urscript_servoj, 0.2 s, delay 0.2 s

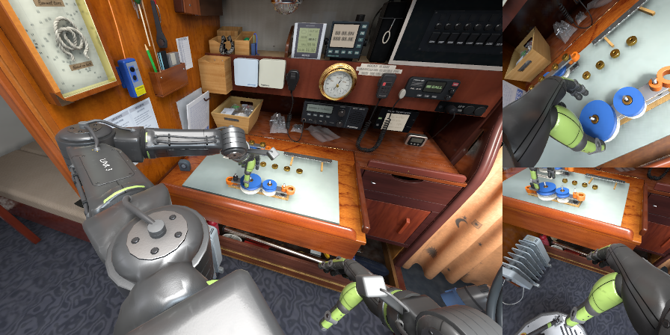R joints 24 -6 -44 119 -146 101 -145, 281 141 64, -42 30 -86, 73 67 -12, 96, tips 15 -12 123, 21 106 124, 4 106 125, -13 107 122, -28 104 102. L joints 86 108 -96 123 50 -64 68, 335 537 70, 1 2 -100, -74 -67 -2, 83, tips 16 2 124, 23 -96 125, 6 -96 126, -10 -41 65, -22 -39 59. Torso joints 348. Base. Head 59 38. Camera 63 78 529, 40 67 -62, 86 -51 0
servoj([0.4169, -0.1133, -0.7706, 2.0849, -2.5516, 1.7580, -2.5264]) # right
rq_move(0) # right
set_thumb([0.015, -0.012, 0.123]) # right
set_index([0.021, 0.106, 0.124]) # right
set_middle([0.004, 0.106, 0.125]) # right
set_ring([-0.013, 0.107, 0.122]) # right
set_little([-0.028, 0.104, 0.102]) # right
servoj([1.5060, 1.8854, -1.6736, 2.1408, 0.8755, -1.1092, 1.1842]) # left
rq_move(34) # left
set_thumb([0.016, 0.002, 0.124]) # left
set_index([0.023, -0.096, 0.125]) # left
set_middle([0.006, -0.096, 0.126]) # left
set_ring([-0.010, -0.041, 0.065]) # left
set_little([-0.022, -0.039, 0.059]) # left
set_torso([0.348])
set_base([0.000, 0.000, 0.0000])
set_head([1.0372, 0.6716])

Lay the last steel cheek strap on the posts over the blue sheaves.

servoj([1.5132, 1.6450, -1.5691, 1.9136, 0.9556, -1.1918, 1.1318]) # left
rq_move(101) # left
set_thumb([0.015, -0.012, 0.124]) # left
set_index([0.023, -0.083, 0.125]) # left
set_middle([0.006, -0.083, 0.126]) # left
set_ring([-0.010, -0.041, 0.066]) # left
set_little([-0.021, -0.039, 0.058]) # left
set_base([0.000, 0.000, -0.0003])
